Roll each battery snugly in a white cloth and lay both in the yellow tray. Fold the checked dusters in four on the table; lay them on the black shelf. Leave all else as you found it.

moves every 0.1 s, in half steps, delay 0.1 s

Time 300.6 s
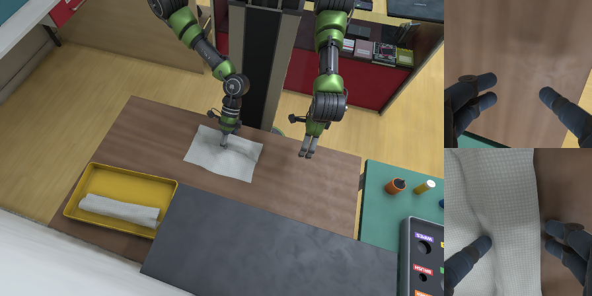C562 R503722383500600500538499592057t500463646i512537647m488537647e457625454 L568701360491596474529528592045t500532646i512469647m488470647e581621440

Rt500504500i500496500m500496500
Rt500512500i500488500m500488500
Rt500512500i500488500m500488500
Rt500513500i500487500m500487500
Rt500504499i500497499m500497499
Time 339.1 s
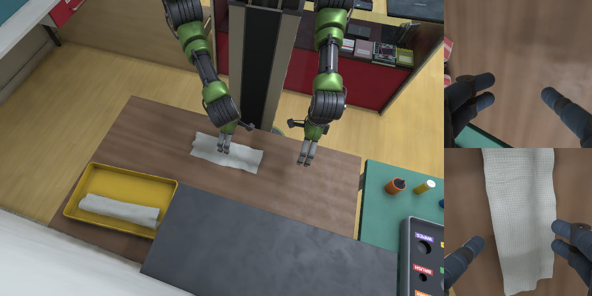C562 R503709373495599489466488407071t500456645i512543647m488543646e470627440 L566703353487590458527544586049t500534645i512467646m488467647e582620443

R500504502498500500500m500499500
R498508504t500504500i500497500m500497500
R496512504t500503500
R496518504498502500500t500504500i500497500m500497500
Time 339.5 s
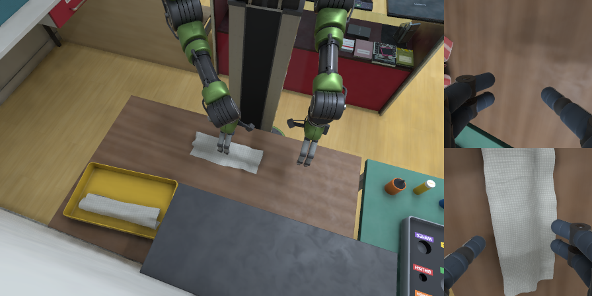C562 R502710373495599488466487407069t500457645i512543647m488542646e470627440 L566703353487590458527544586049t500534645i512467646m488467647e582620443

R496522504t500511498i500491499m500491499
R496524502t500501500i500499500m500499500
R498526502498500500500t500507500i500494500m500494500
R498528502t500498501i500500501m500500501
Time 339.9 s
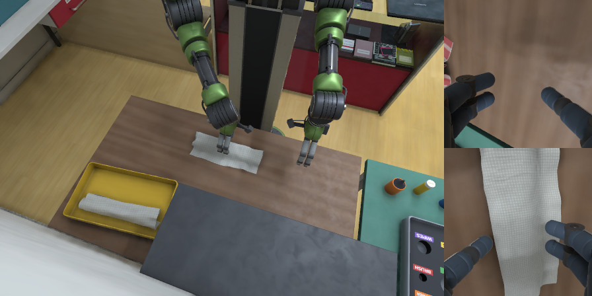C562 R502714374495599488466487407057t500463645i512537646m488537646e470627440 L566703353487590458527544586049t500534645i512467646m488467647e582620443

R500528502i500499500
R500528502i500501500m500501500
R500526502t500499500
R500522502
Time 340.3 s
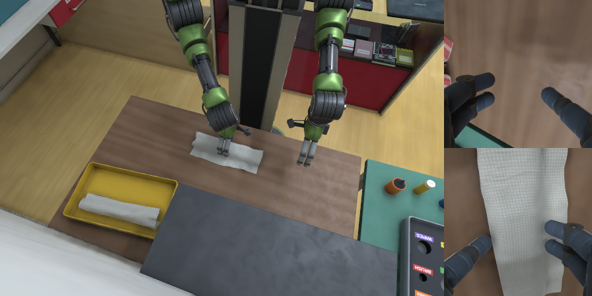C562 R502719374495599487466486407057t500463646i512537647m488537647e471627439 L566703353487590458527544586049t500534645i512467646m488467647e582620443

R500516502
R500510500
hold
hold
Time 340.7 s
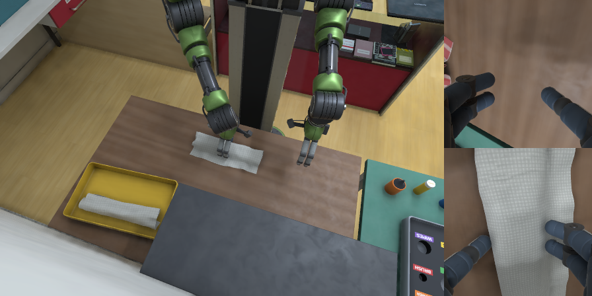C562 R502721374495599487466486407058t500462645i512537647m488537647e471627438 L566703353487590458527544586049t500534645i512467646m488467647e582620443

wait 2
Rt500504500i500496500m500496500
Rt500512500i500488500m500488500
Ri500488500
Rt500512500i500488500m500488500
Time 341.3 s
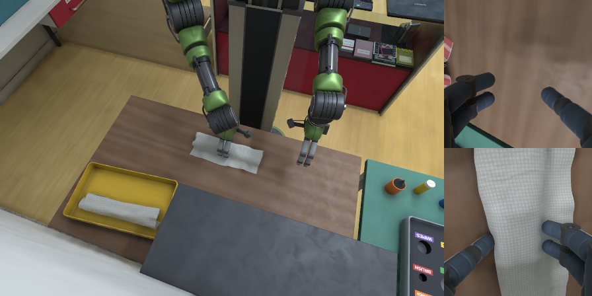C562 R502721374495599487466486407045t500469646i512531647m488531647e471627438 L566703353487590458527544586049t500534645i512467646m488467647e582620443

Rt500502500i500499500m500499500
Rt500508498i500494499m500495499
Rt500515495i500488497m500489497
Rt500519494i500485496m500486496
hold
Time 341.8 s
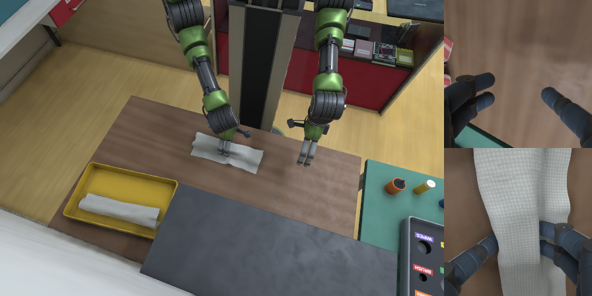C562 R502721374495599487466486407037t500473646i512527647m488527647e471627438 L566703353487590458527544586049t500534645i512467646m488467647e582620443

hold
R498490498498500500500
R498478496
R494462492496500502500
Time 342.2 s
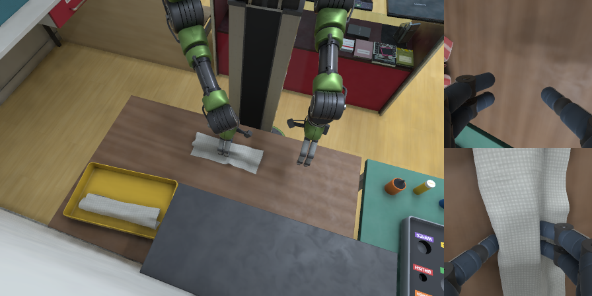C562 R502721373495599487466486407037t500473645i512527647m488527647e471627438 L566703353487590458527544586049t500534645i512467646m488467647e582620443

R490450490494500502500
R484444488494500502500
R476444490492500504500
R460448491492498504500
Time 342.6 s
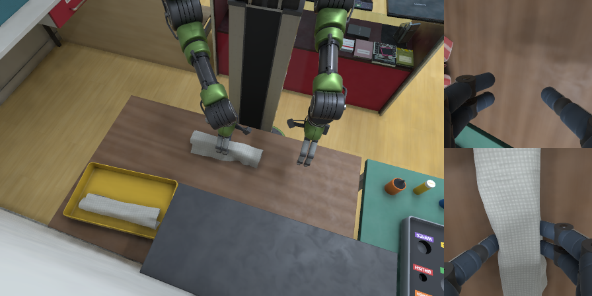C562 R500713371495599484466483407037t500473645i512527647m488527647e470627441 L566703353487590458527544586049t500534645i512467646m488467647e582620443

R446452495492498504500
R430458501492496502500
R420462503492496502500
R412470508494496502500
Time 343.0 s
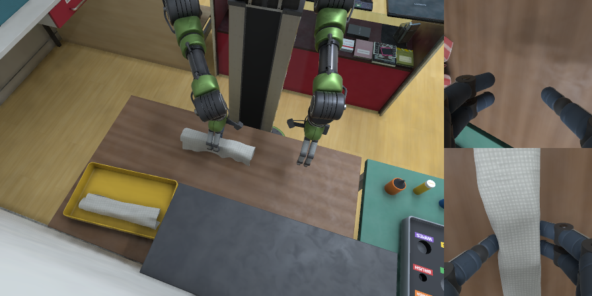C562 R491706370493598479468478408037t500473645i512527647m488527647e469627446 L566703353487590458527544586049t500534645i512467646m488467647e582620443

R410476508494496504500
R412484506494496504500
R414490506494496504500
R414494504
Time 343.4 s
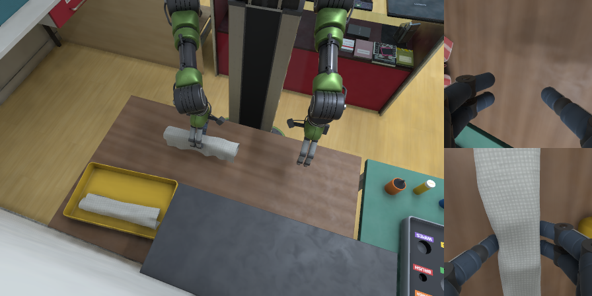C562 R476702371493597476470475408037t500473645i512527647m488527647e469626452 L566703353487590458527544586049t500534645i512467646m488467647e582620443

R414496506496498504500
R412498508496498504500
R410498510494496502500
R408500510
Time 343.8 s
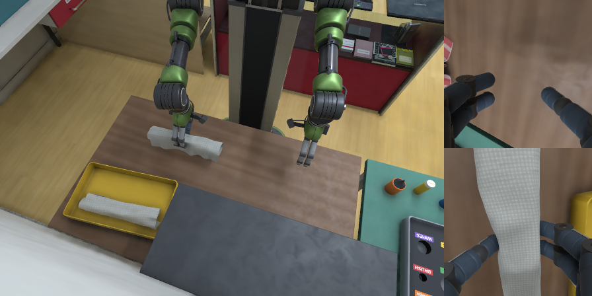C562 R462702372492596473472472408037t500473645i512527647m488527647e472626454 L566703353487590458527544586049t500534645i512467646m488467647e582620443

R408500510496496502500
R410498506
R414498504496498504500
R418498499
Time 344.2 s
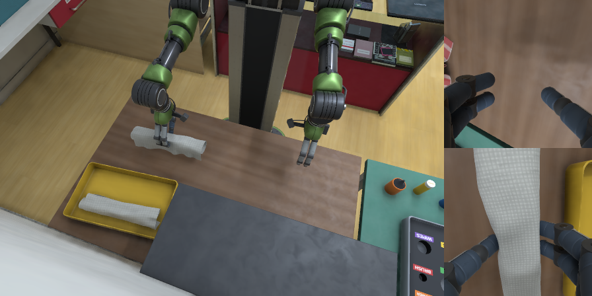C562 R447702373493595471474470408037t500473645i512527647m488527647e475626453 L566703353487590458527544586049t500534645i512467646m488467647e582620443

R424498497496498502500
R430498491
R438500485498498502500
R442506473498498502500
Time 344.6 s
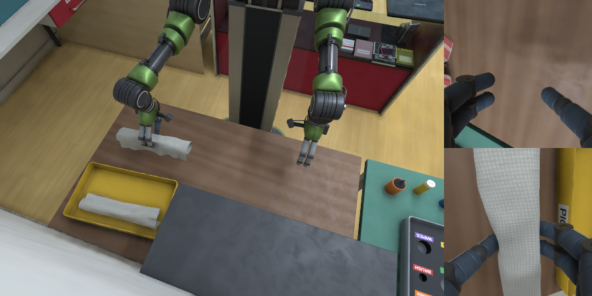C562 R435702372493595469475468409037t500473645i512527647m488527647e475627448 L566703353487590458527544586049t500534645i512467646m488467647e582620443

R447512465498498502500
R453518455496498502500
R461522453
R469522459
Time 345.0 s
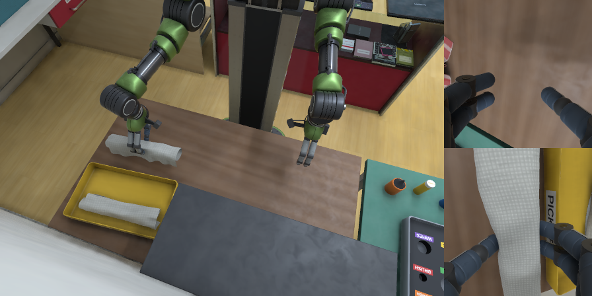C562 R426704366492594467476467409037t500473645i512527647m488527647e471627441 L566703353487590458527544586049t500534645i512467646m488467647e582620443

R479518468
R488510482
R496502492
hold
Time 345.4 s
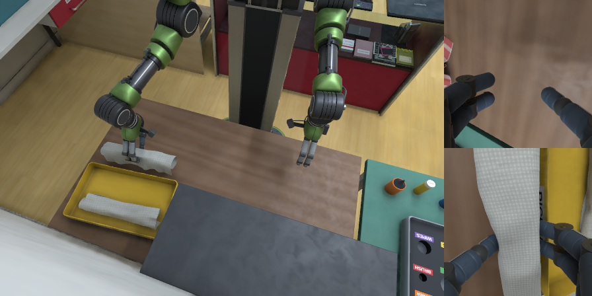C562 R422707360492594467477466409037t500473645i512527647m488527647e467627434 L565703353487590458527544586049t500534645i512467646m488467647e582620443

hold
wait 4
R500498498
R498498494
R496498486
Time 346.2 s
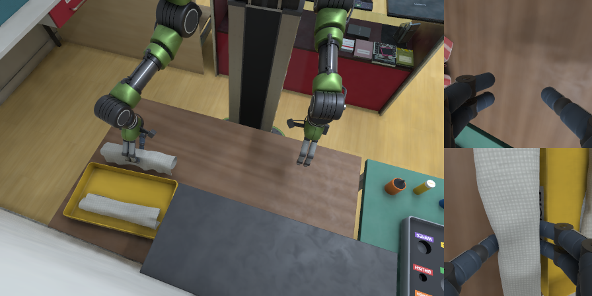C562 R422707360492594467477466409037t500473645i512527647m488527647e467627434 L565703353487590458527544586049t500534645i512467646m488467647e582620443

R496498480
R494498474
R494498472
R491498470498502502500
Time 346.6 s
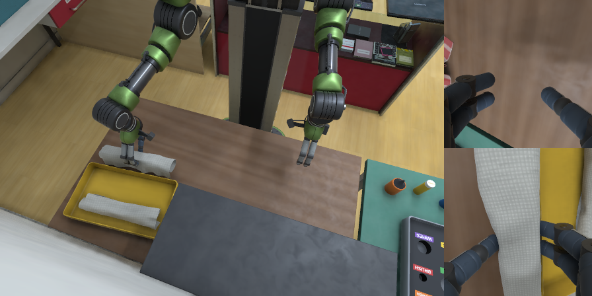C562 R421707357492594467477466409037t500473645i512527647m488527647e465627431 L565703353487590458527544586049t500534645i512467646m488467647e582620443

R491498470
R491498470
R491498468
R491498468
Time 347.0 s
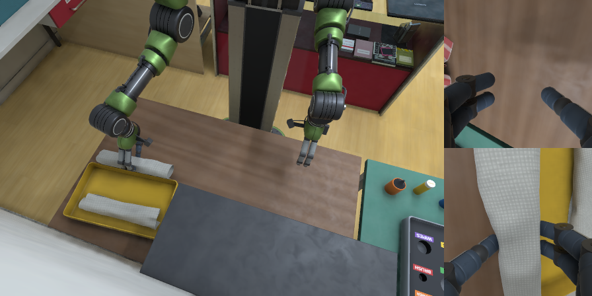C562 R420708352491594467476465409037t500473645i512527647m488527647e463626427 L565703353487590458527544586049t500534645i512467646m488467647e582620443

R491498468
R491500468
R491502468502500500500
R493504470
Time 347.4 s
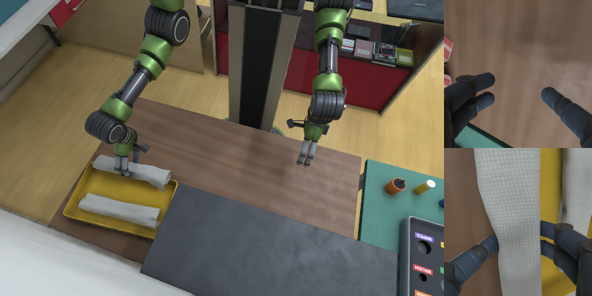C562 R418708346491594466476465409037t500473645i512527647m488527647e460625421 L565703353487590458527544586049t500534645i512467646m488467647e582620443

R491504470
R494508472504500498500
R493510470
R494514472504500498500
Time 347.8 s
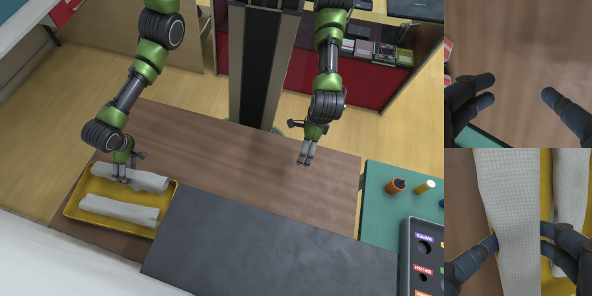C562 R417709341491594468476467409037t500473645i512527647m488527647e457623415 L565703353487590458527544586049t500534645i512467646m488467647e582620443

R494516472
R494516474504500500500
R494516474504498500500
R494518476504498500500
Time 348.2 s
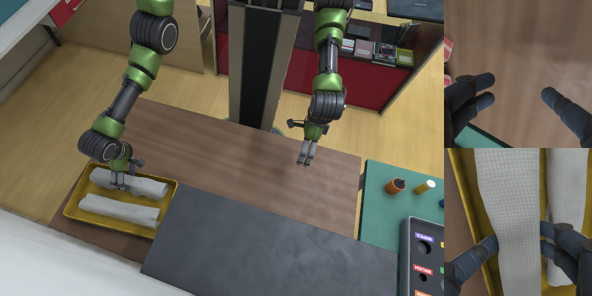C562 R415712336492595470476469408037t500473645i512527647m488527647e453620407 L565703353487590458527544586049t500534645i512467646m488467647e582620443

R494520476504500500500
R496520480504500498500
R496518484
R498514490
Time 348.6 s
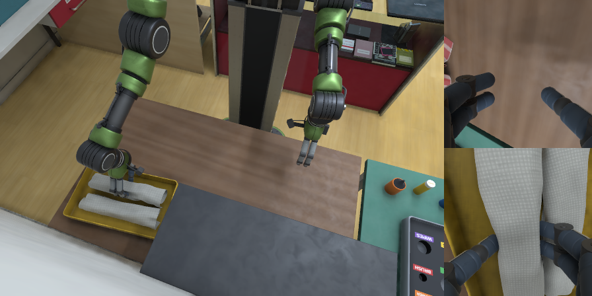C562 R414716332493596472476471407037t500473645i512527647m488527647e449615399 L565703353487590458527544586049t500534645i512467646m488467647e582620443

R500510494
hold
hold
hold
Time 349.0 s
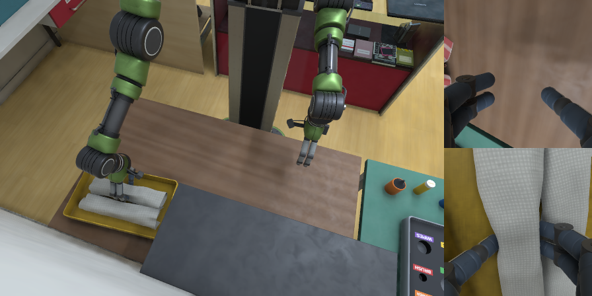C562 R414718331493596473476472407037t500473645i512527647m488527647e447612394 L565703353487590458527544586049t500534645i512467646m488467647e582620443

R500498502
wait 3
R502498502
R502500502
R502502502
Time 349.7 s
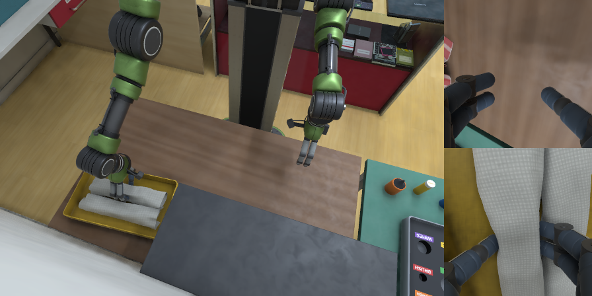C562 R414718331493596473476472407037t500473645i512527647m488527647e446611393 L565703353487590458527544586049t500534645i512467646m488467647e582620443

R502504500
R502504500
R502504500502500502500
R502502502
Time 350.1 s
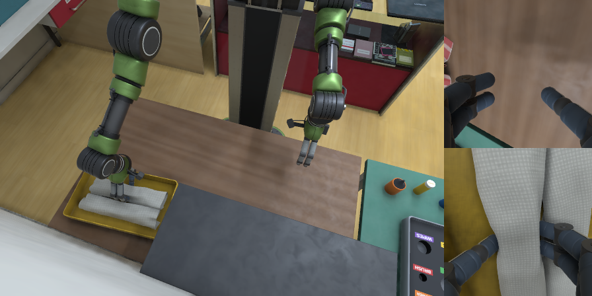C562 R414719330493596473476472407037t500473645i512527647m488527647e446610392 L565703353487590458527544586049t500534645i512467646m488467647e582620443

hold
hold
hold
hold
